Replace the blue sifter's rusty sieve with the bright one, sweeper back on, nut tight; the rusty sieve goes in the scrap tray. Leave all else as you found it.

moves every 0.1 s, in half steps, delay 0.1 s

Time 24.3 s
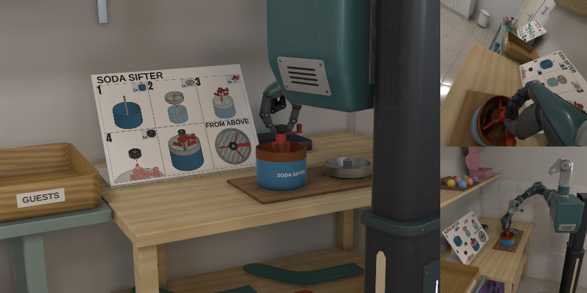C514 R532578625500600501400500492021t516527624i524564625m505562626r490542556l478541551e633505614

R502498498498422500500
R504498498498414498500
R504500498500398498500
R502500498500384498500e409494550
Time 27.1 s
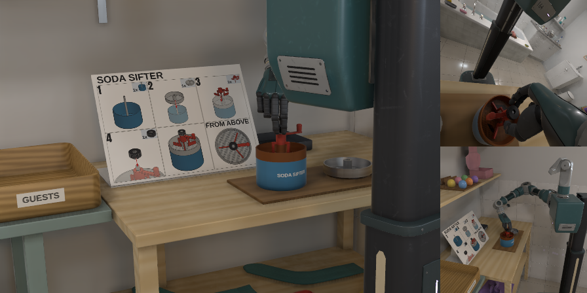C514 R533578625500600500460500408035t515522624i523571625m506572625r490542564l478539559e612505626

R500498496500622500500e599500449
R498498496500614500500r500499501
R497496494500596502500
R497498494502580502500r500499501
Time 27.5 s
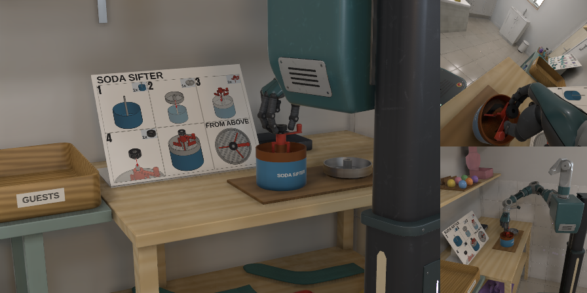C514 R533578625501600499407501464035t515522624i523571625m506572625r490541565l478539560e629505617

R499498494502572502500
R498498496500570500500
R498498496500570500500
R498500496500570500500
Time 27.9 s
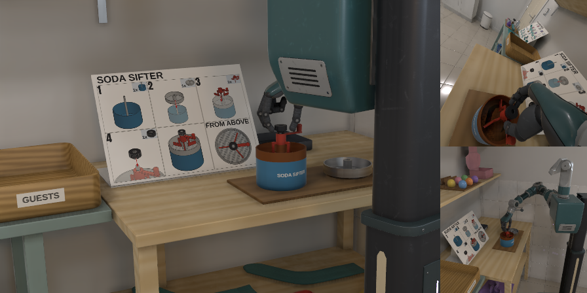C514 R533578625501600500401501514035t515522624i523571625m506572625r490540566l478539560e634506613

R498500496500572500500
R498500496500576500500
R496498498502578500500
R498498498500586500500
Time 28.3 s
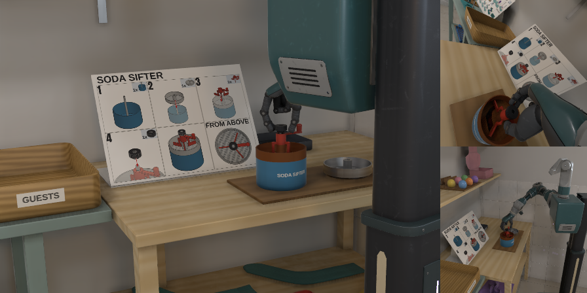C514 R533578625500600500421500562035t515522624i523571625m506572625r490540566l478539560e632507615

R498498500500598500500e423492549
R498500498500610498500
R496500500500616498500
R498502498500620498500e371512552
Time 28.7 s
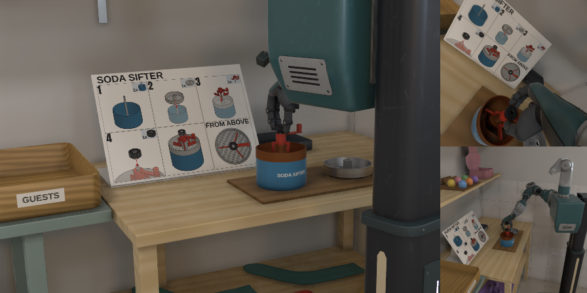C514 R532578625499600499484501599035t515522624i523571625m506572625r490540566l478539560e613507626

R500500500500622496500
R500498498500614496500t500504500i500497500m500496500e397516525
R500498496498592496500i500496500e422496515
R502498496498564496500m500496500
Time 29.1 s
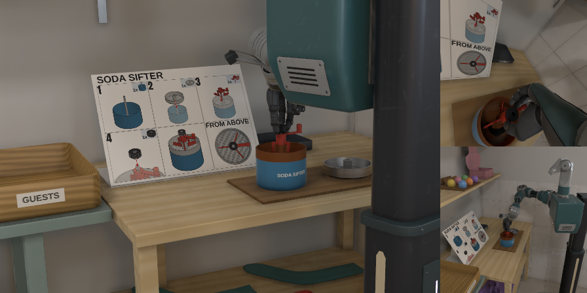C514 R532578625499600500557501582030t515524624i523569625m506569625r490540566l478539560e592509632

R502498496500532498500t500504500i500496500m500496500
Rt500499500i500496500m500496500e488486503
Ri500496500m500496500e494482499
Ri500496500m500495500
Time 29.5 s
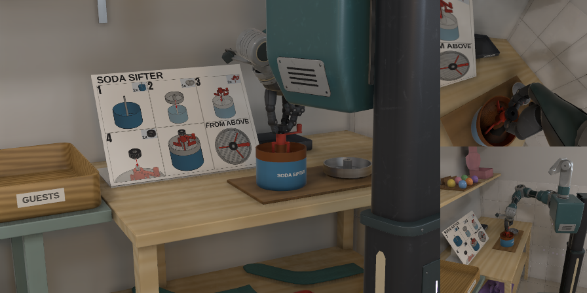C514 R532577625499600501568500573026t515524624i523564625m506565625r490540566l478539560e589507632

Ri500496500
Ri500496500m500501500
R498500496500490500500t500506499i500499499m500498499
R498500496500466500500t501513498i499497499m499495498r500500497l501500498
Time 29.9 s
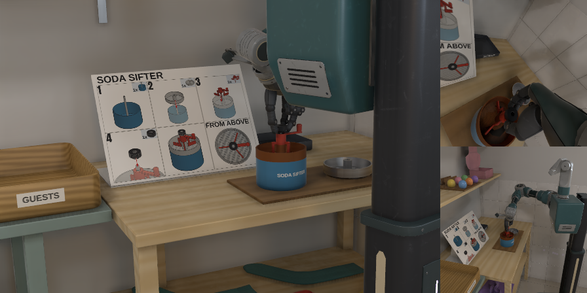C514 R532578625500600500567500575024t515524624i524562625m507564625r490540566l478539560e589506632

R500500496500436500500i499496498
R500498496500408500500i499494499m500493498r500500497l501501497e570484486
R500498496500388500500t500511497i499492498m500492497r500500497
R500500496500378500500t499513497l501500498e626486463
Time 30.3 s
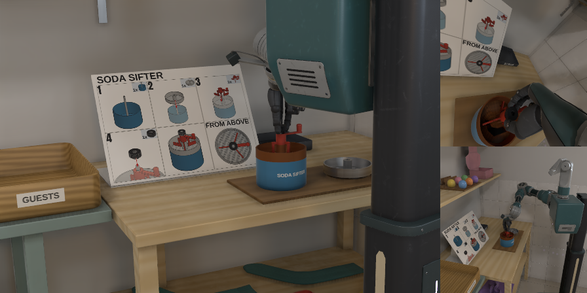C514 R532578625500600500514500599022t516526624i523563625m506563625r490540562l479540557e601504630

R503498494500378502500t500515496i499491497m500491497r500500497l500500498
R503498494500386502500t499516496l500500498
R503500494502392502500r500501497l500500498
R503498494502404502500m499490496r500501497l500501498
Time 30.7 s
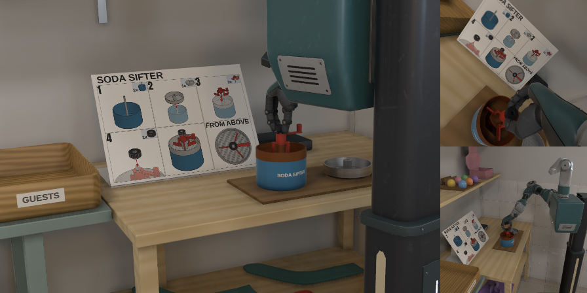C514 R532578625501600500437501578021t516527624i524563625m507564626r490540559l479540554e626504619

R503498494500416502500
R502500496498424502500t499514496i498490497r500501498l500501498
R502500496500428502500
R504500498500430502500
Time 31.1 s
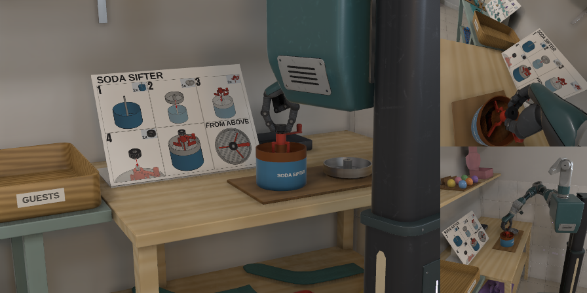C514 R532578625500600500405500532021t515528624i524563625m506564626r490541557l478541552e634505613

R504500498500432500500r500501499
R504500500500432500500e489506509
R502498500498428500500
R502498498498424500500
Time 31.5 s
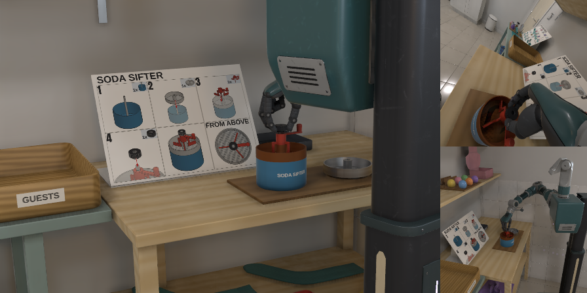C514 R532577624500600501401500483021t515528624i524563626m506564626r490542556l478541551e632506615

R502500500498418500500
R504500500500402500500
R502500500500386500500
R502500500500378500500e403500549
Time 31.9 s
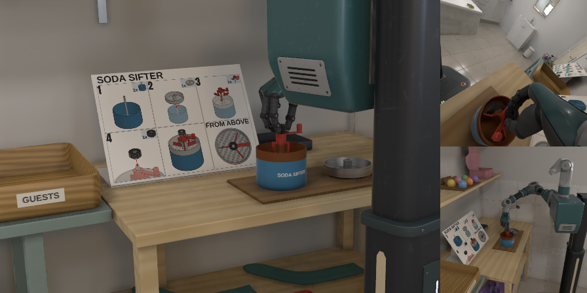C514 R533577624499600501434500425021t515528624i523563626m506564626r490542556l478541551e620506622

R502500500500378498500
R502498500500378498500e392496538
R502498500500378498500
R500498502500378498500e404490521
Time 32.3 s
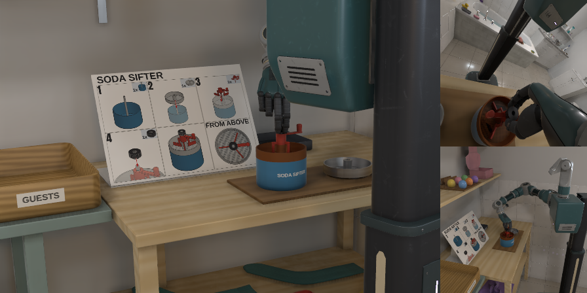C514 R533577625499600500514500401021t514527624i523563625m506564626r490542556l478541551e600505630

R500500500500376498500
R500498500502376498500e423484509
R500498500502382498500
R498498500502404498500
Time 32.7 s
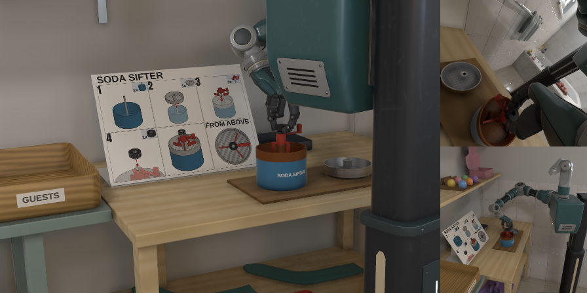C514 R533577625499600500584501446021t514527624i523562625m506563626r490542556l478541551e585502632

R498498498502432498500t501511497i499494498m500493497
R500498498502462498500t500503499i500498499m500498499e486492501
Rt500499500i500501500m500501500
R498500498500500500500i500502500m500502500
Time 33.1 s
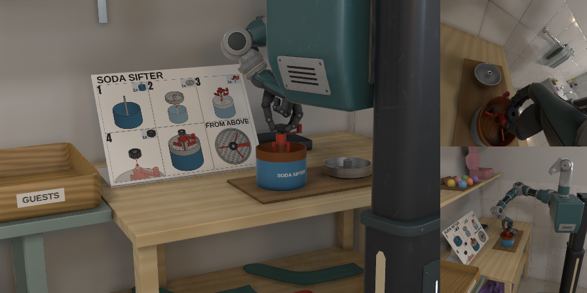C514 R533577625500600500597500477023t513525624i523562625m506564626r490542556l478541551e582501632

R498500498500512500500t500499500i500502500m500502500
R500498498500534500500t500498500i500503500m500503500
R500498496500560500500t501495500i500508500m500507500r500499502l500500502
R500500496500590500500t501497500r500499504e530512499
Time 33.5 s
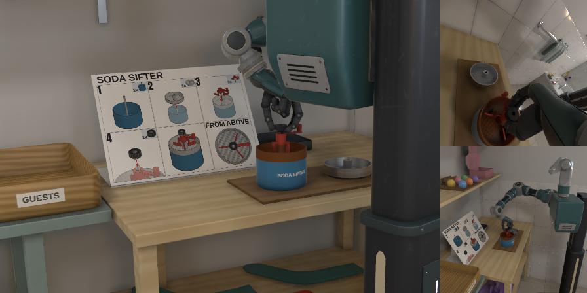C514 R533577625500600500590500455030t513523624i523567625m506568626r490542556l478541552e583503632

R500500496500610500500t501499500l501498505
R502498498500620500500m500501500r500499506l500499503e569508492
R502498496500622500500l501498505
R500498496500622502500t501500500r500499505e588508482
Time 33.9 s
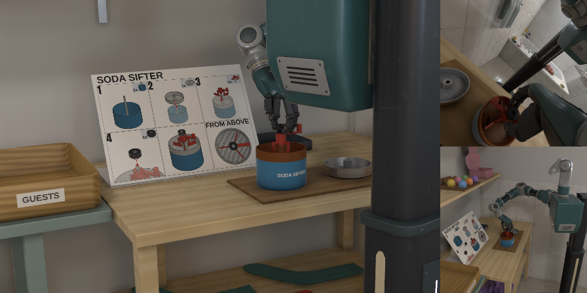C514 R533577625500600501529500404036t514522624i523572625m506572626r490540563l478540556e596504631

R500498496500622502500r500500502
R498498496500622502500r500500502l500500501e604506465
R498498496500622502500
R498498496500622502500
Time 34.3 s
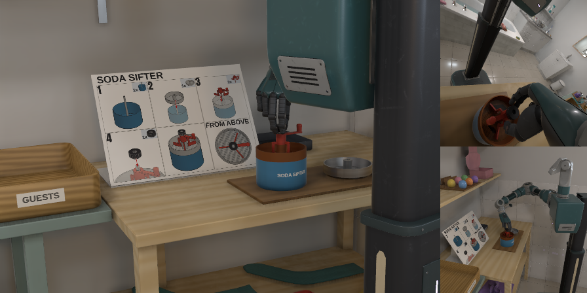C514 R533577625501600500446501416035t515522624i523572625m506572626r490540566l479539559e616506625

R500498496500618502500
R499498494500602502500
R499498494500586502500
R496498496500576502500
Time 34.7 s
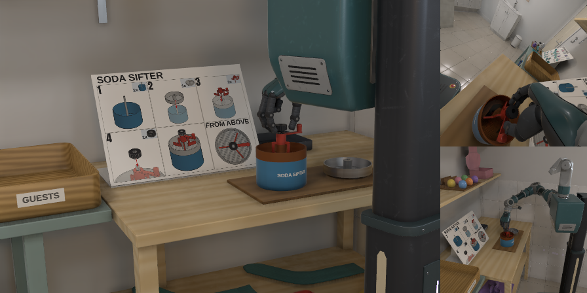C514 R533577625501600500404500474035t515522624i523572625m506572626r490540566l479539559e631507616

R498498496500574500500
R499498494500572500500
R499498494500572500500
R498500496500572500500
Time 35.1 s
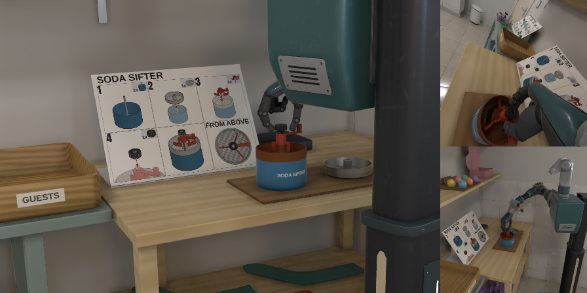C514 R533577625500600499403501525035t515522624i523572625m506572626r490540566l479539559e635508613

R498500498500576500500e487500513
R498500498502578500500
R496498500502586500500
R498498498500598498500e427500551
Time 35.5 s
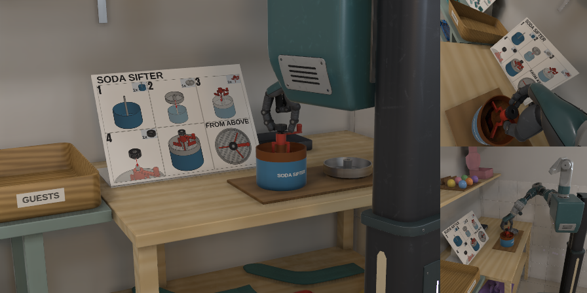C514 R533577625500600500431500572035t515522624i523572625m506572626r490540566l479539559e630508617

R498500500500608498500
R498500500500616498500e378500563
R498500498500620498500
R500498500500622496500e374514539
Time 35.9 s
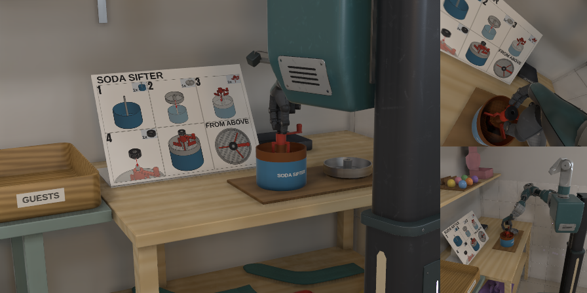C514 R532577625498600499503501600035t515522624i523572625m506572626r490540566l479539559e607509628

R500498498500616496500t500503500i500497500m500495499
R500500496500594496500t500504500i500496500e420498517
R501500494498566496500t500504500i500496500m500495500e445478511
R502496496498534498500t500504500i500496500m500496500
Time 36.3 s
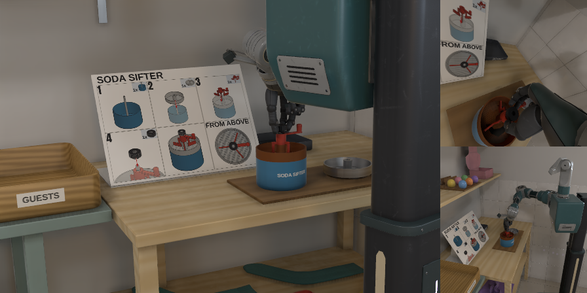C514 R532578625499600501564500577028t515525624i523568625m506568625r490540566l479539559e590509632

R500498496498512498500i500496500m500496500
Rt500499500i500496500m500495500
R500500498i500496500m500495500
R500498498500500500500i500496500m500501500
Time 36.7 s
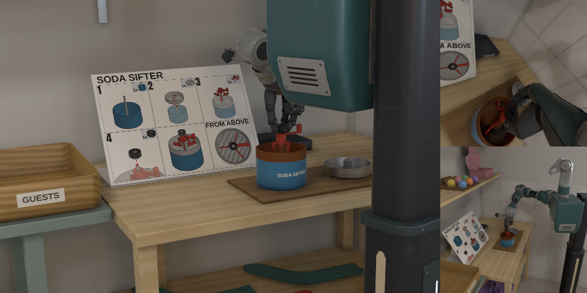C514 R533577625500600500568500573024t515524624i523564625m506564626r490540566l479539559e589508632

Rt500503500i501500500m500499500
R498500496500492500500t501511498i500498499m500497498r500500498l500500499
R498500496500468500500t501513497i499497498m500494497r500500497l501500497
R500500498500440500500t500511498i499496499m500494498e537486493
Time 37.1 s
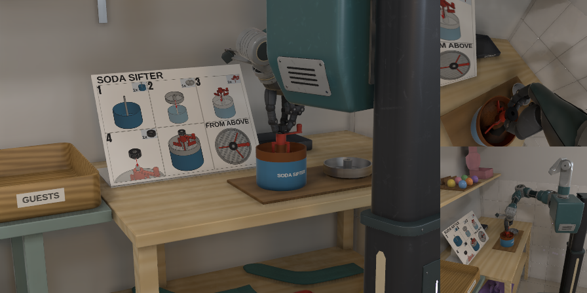C514 R532577625500600500562500579022t516527624i524563625m506564625r490540564l479539558e590508632

R500498498500410500500t500510498i499495499r500500497l501501497
R500498496500388502500t500511497m500494498r500500497l501501497e601482475
R500498496500380502500t500513496i499494498m500493497
R501498494502380502500t500515496m500492497r500500497l500500498e637498448
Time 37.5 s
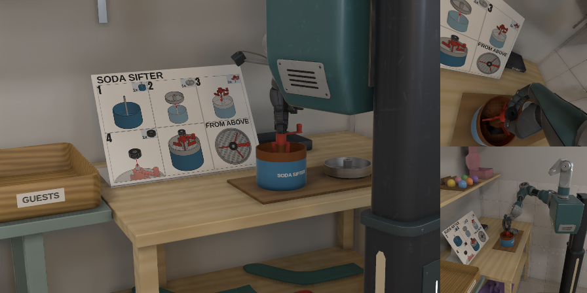C514 R532577625500600499494501600021t516527624i524563625m506563625r491540561l480540554e608504628

R501498494502384502500t500515496i499493498l500500498
R503498494502390502500r499500497e615502434
R502498496500404502500i499492498r499501498l500501498
R500498496500416502500m499491496
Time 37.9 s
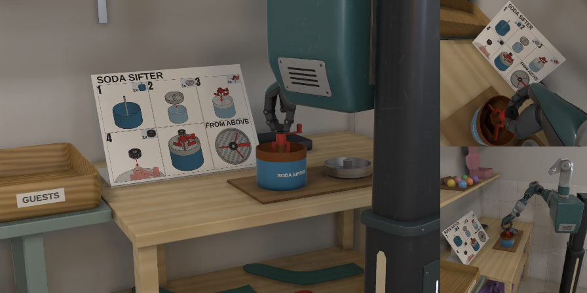C514 R533577625501600500426500568021t516528624i524564625m507564626r490540558l479540552e630505617

R500500496500422502500
R502498496500426502500t499513496i498491497r500501499l500501499
R502498498498430500500
R502498498498432500500
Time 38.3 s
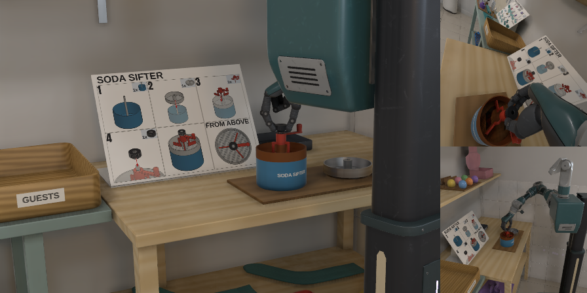C514 R533577625501600500402500520021t516529624i524564625m506564625r490541557l478541551e634505613

R502498498498430500500r500502499e487504511
R502498498500428502500
R502498498498424502500
R502498498498418500500
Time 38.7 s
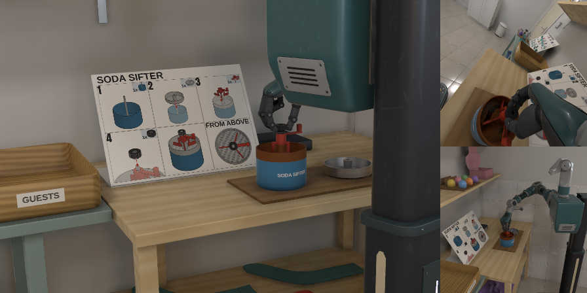C514 R533577625500600501405500470021t516529624i524564625m506564625r490543556l478542551e631505616

R502498498498402498500
R502498498500386498500e417496549
R500498500498378500500
R500498500498378498500e391494546
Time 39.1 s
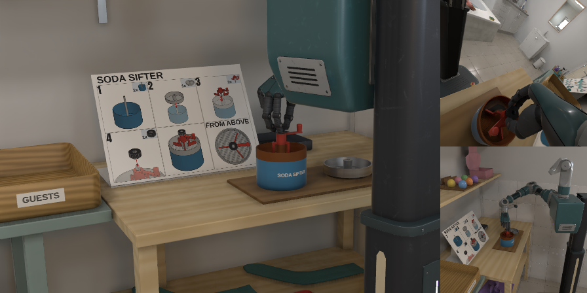C514 R533577625499600501452500412021t515529624i524564625m506565625r490543556l478542551e615505625

R502498498500378498500
R502498498500378498500e399494529
R502498500500378498500
R500498500500378496500e406490515
